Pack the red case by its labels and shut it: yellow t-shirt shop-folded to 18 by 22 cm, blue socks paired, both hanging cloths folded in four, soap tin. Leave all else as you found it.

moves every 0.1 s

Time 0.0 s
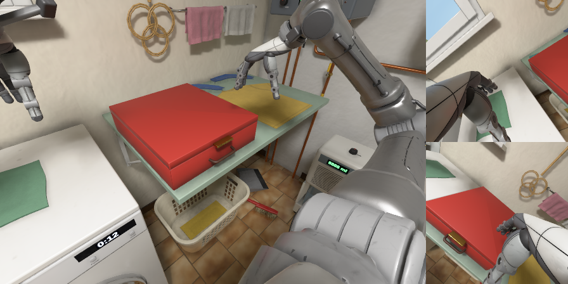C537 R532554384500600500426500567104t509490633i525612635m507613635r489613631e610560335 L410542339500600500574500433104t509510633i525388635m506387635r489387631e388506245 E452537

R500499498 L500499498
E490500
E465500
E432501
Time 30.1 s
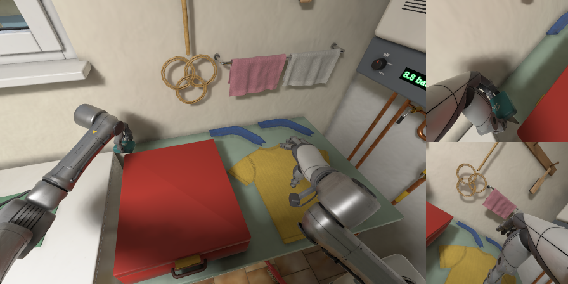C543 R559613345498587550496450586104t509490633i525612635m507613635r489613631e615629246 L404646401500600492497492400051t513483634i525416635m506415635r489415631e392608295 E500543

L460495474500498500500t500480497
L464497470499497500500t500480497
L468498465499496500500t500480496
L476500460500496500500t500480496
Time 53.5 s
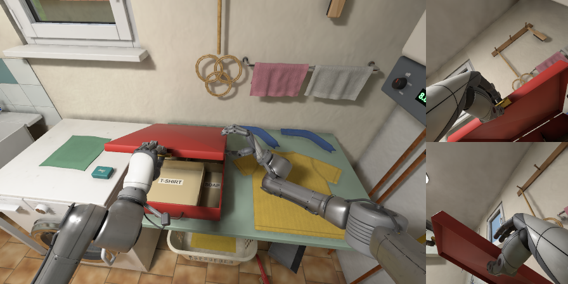C540 R512617387401508507496411546052t513517634i525585635m506586635r489585631e592608299 L462601354510548587495588452004t517458634i524438635m506438635r489438631e400640242 E506540

R485500500t500501500i500499500m500498500 Lt495484494
R493499499t500508499i500495500m500496500 Lt495484494
Rt499494501i500503501m500500501 Lt495484494
Lt495484494
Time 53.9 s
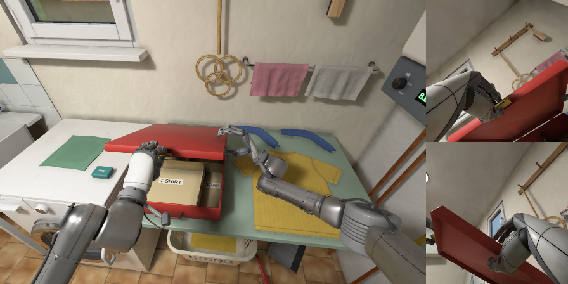C540 R509617388401508507496411546045t514522634i525582636m506583635r489584631e589608300 L462601354510548587495588452004t517458634i524439635m506438635r489438631e400640242 E506540

Lt495484494
Lt495484494
Rt500503500i500497500m500497500r500498500 Lt495484494
Rt501506500i500494500m500495500r500495500 Lt495484494
R501499499m500494500r500495500 Lt495484494
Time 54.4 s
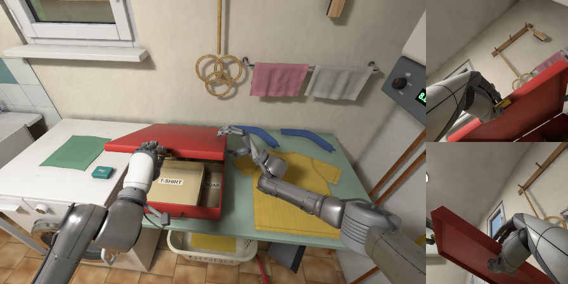C540 R509617388401508507496411546042t514522634i525579636m506580636r489581631e589608300 L462601354510548587495588452003t517458634i524439635m506438635r489438631e400640242 E506540

Rt501505500i500494500m500494500r500495500 Lt494484494
R500499499t501504500i500494500m500494500r500495500 Lt494485494
Rt501504500i500494500m500494500r500495500 Lt494485494
Rt501504500i500494500m500494500r500495500 Lt494484494
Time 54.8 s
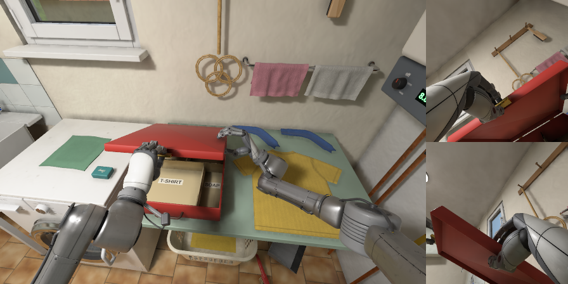C540 R509617388401508507496411546030t515527634i525572636m506573636r489575631e589608300 L462601354510548587495588452004t517458634i524439635m506438635r489438631e400640242 E506540

Rt501504500i500494500m500494500r500495500 Lt494484494
Rt501504500i500494500m500494500r500495500 Lt494484494
Rt501504500i500493500m500494500r500495500 Lt494484494
Rt500499500i500493500m500494500r500495500 Lt494484494
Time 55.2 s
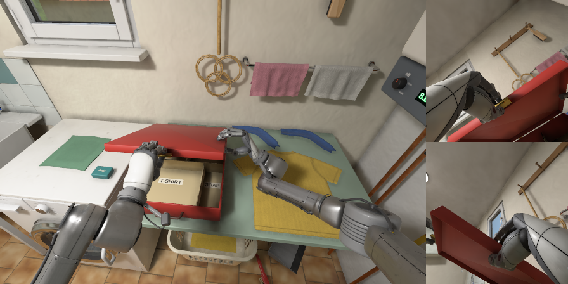C540 R509617388401508507496411546019t515530634i525565636m506565636r489569631e589608300 L462601354510548587495588452004t517458634i524439635m506438635r489438631e400640242 E506540

Rt500499500i500493500m500494500r500495500 Lt494484494
Rt500505499i500497499m500499499r500494500 Lt496489496i500505498m500503498
Rt501513497i499495497m500498498r500492500 Lt499497499i500501500m500501500r500501500
R500500498499500500500t502520494i499492496m500497497r500493500 Lt500501500i500499500m500499500r500499500
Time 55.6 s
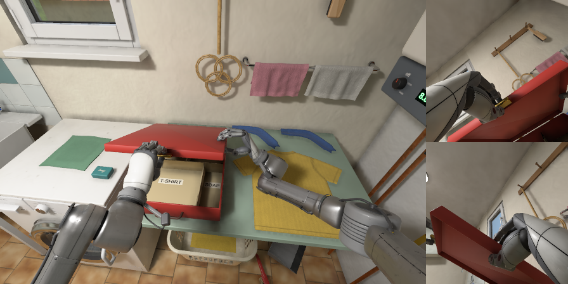C540 R509617388401508507496411546017t515531634i525563636m506564635r489563632e589608300 L462601354510548587495588452005t517459634i525438635m507438635r489438631e400640242 E506540

Rt502519495i499491497m500495498r500497499
Rt502518495i499491497r500495498 Li500499500m500499500r500498500
Rt501517495r500494497 Lt500500499i500498500m500498500r500498500
Rt501516495i498490496r500495498 Lt500503500i500496500m500496500r500496500
Rt501516495 Lt499509500i500492500m500493500r500493500
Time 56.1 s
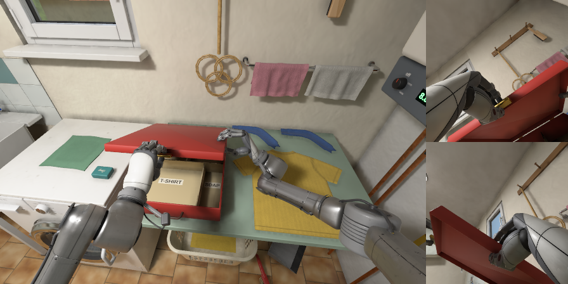C540 R509617388401507508497412547015t516532634i525563635m507564635r489563632e589609299 L462601354510548587495588452009t517461634i524436635m507435635r489435631e400640242 E506540

Rt501517496i498491497 Lt498513500i500488500m500491500r500490500
Rt501517496 Lt498511500i500485500m500490500r500490500
Rt501517496 Lm500494500
Rt501517495 Li500497500
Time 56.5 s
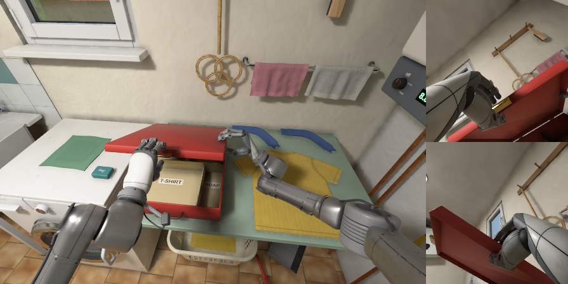C540 R509617388401507508497412547015t515532634i525563636m507564635r489563632e589609299 L462601354510548587495588452034t515473634i524421635m507425635r489424631e400640242 E506540

Rt501517495 Li500503501
Rt501517495
Rt501517495 L500500496502500500500
Rt501517495 L499502487507502499500e508504472
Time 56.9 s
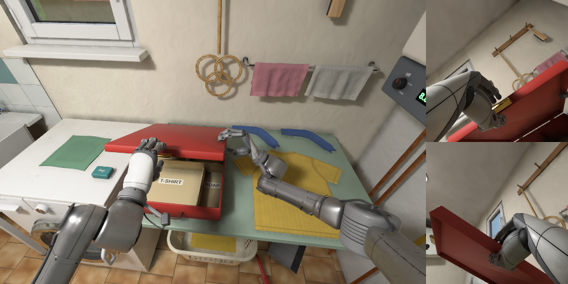C540 R509617388401507508497412547015t516532634i525563636m507564635r489563632e589609299 L462601354510547587495588453034t514474634i524424636m507424635r489423631e400640241 E506540

Rt501517495 L498505477511504498500e510503453
Rt501516495 L496506472513505498500e509500447
Rt501517495 L497506474513506498500e509498453
Rt501517495 L499504484508504499500
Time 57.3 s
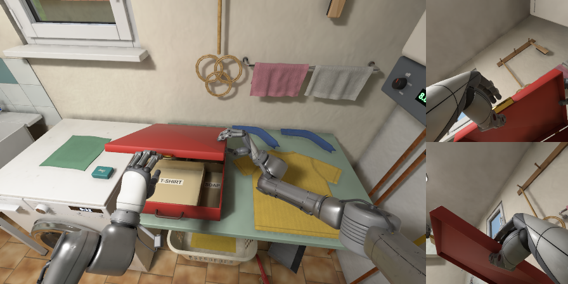C540 R509617388401507508497412547015t516532634i525563636m507564635r489563632e589609300 L460603345517531593495595469034t514474634i524424636m507424635r489423631e404640220 E506540

Rt501517496
Rt501517496
Rt501517496
Rt501517495
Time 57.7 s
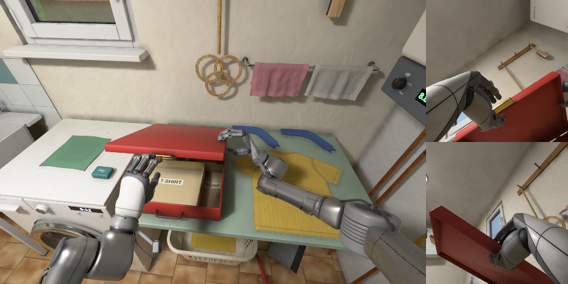C540 R509617388401507508497412547015t515532634i525563636m507564635r489563632e589609300 L460604343519529594495596471034t514474634i524424636m507424635r489423631e405640217 E506540

Rt501517495
Rt501517495r500495498 L501499498
Rt501517495
Rt501516495 L501499498
Rt501516495
Rt501516495
Rt501516496
R500496500t501516496
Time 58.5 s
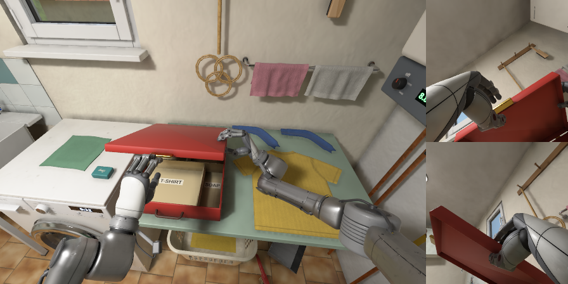C540 R509617388401507508497412547015t516532634i525562636m507563635r489563632e589609300 L461604343519529594495596471034t514474634i524424636m507424635r489423631e405640217 E506540

R501493502498500500500t501516496
R501487506495500501500t501517496i499492497m500497499r500496498
R502483509492500502500t501517496
R502478514490501502500t501516496
